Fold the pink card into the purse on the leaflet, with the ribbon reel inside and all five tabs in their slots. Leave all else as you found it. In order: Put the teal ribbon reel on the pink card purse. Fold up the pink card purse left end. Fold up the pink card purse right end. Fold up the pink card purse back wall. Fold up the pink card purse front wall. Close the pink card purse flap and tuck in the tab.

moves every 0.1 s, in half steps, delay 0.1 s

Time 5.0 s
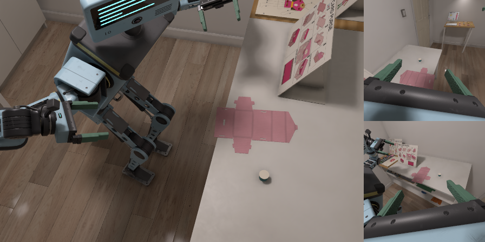C556 R429712394584545532539492408110e331738402 L518723496514535408404529496110e530762594

hold
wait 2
B500497503
B500494506
B499490509
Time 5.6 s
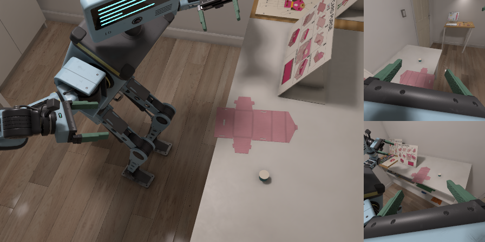C556 R430712394583545532540492409110e331738402 L518723497515535408404529496110e530762594

B499487511
B499484514
B499482517
B499479520
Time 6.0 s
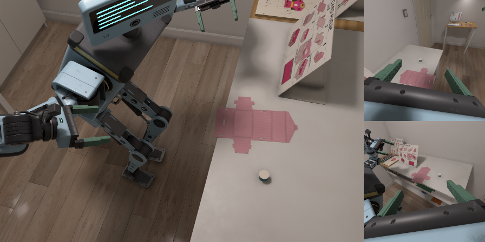C556 R431712390582545535543492410110e332738395 L516723496518535408405529493110e525762594

B499476522
B499474524
B499472526
B498469528
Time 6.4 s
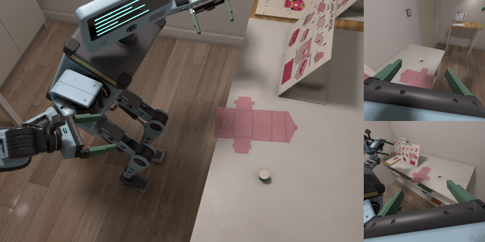C556 R434712383580545540549492413110e336738381 L512723494524535410405529486110e514762593

B498467530
B499466532
B499465533
B499463534
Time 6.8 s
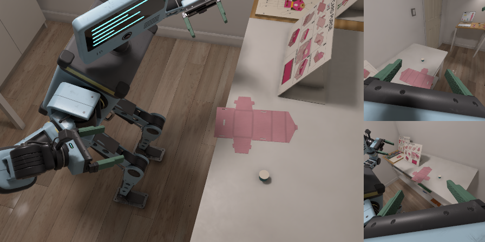C556 R440712373576545548556492418110e342738362 L507723491532535412407529478110e500762590

B498462535
B498462536
B499462536
B499461535
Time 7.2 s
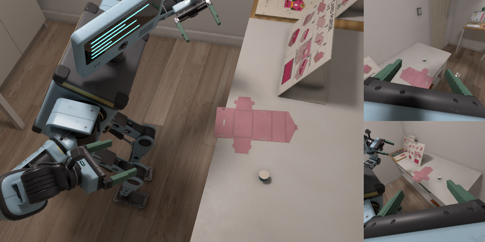C556 R447712363570545556565492424110e351738342 L502723487541535416410529468110e484762585

B499461535
B498462536
B498463535
B499463534
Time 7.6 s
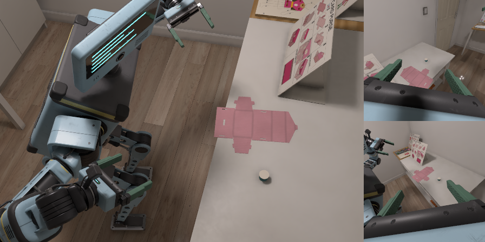C556 R458712352563545564574492433110e366738317 L496723482552535422415529457110e465762576

B499465533
B499466531
B498468529
B498470528
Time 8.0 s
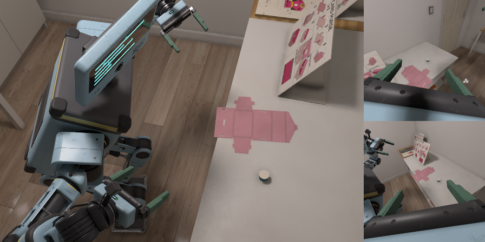C556 R466712345557545569579492440110e376738304 L493723478558535427419529450110e455762570

B499472527
B499474524
B499476521
B499479519
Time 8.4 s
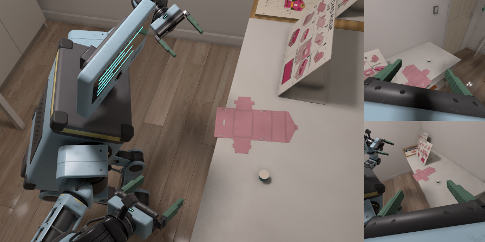C556 R473712340551545573584492446110e388738291 L489723474564535432423529443110e444762562

B499482517
B499485514
B499488511
B499491508
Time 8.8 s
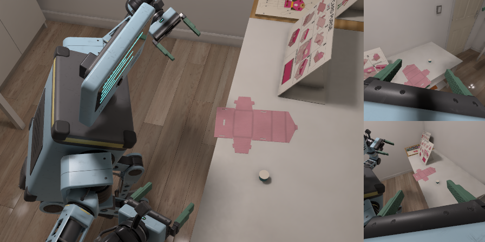C556 R479712336547545576587492451110e395738283 L488723472567535435426529439110e438762557

B500495505
B500498503
hold
hold
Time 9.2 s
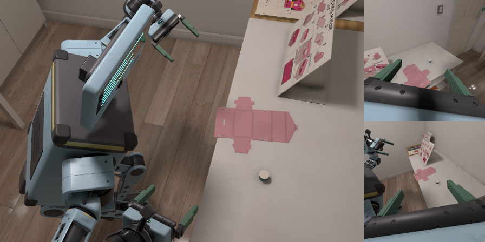C556 R481712335546545577588492452110e398738281 L487723471569535436427529438110e436762555

hold
hold
hold
E505503
E526512
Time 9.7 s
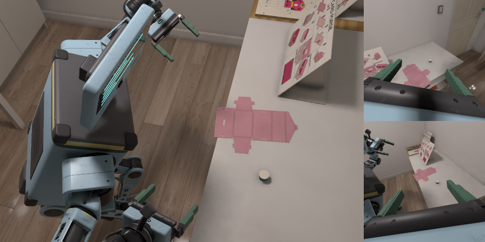C556 R481712336546545577588492452110e398738281 L487723471569535436427529438110e436762555

E557528
E591544
E615556
E625560
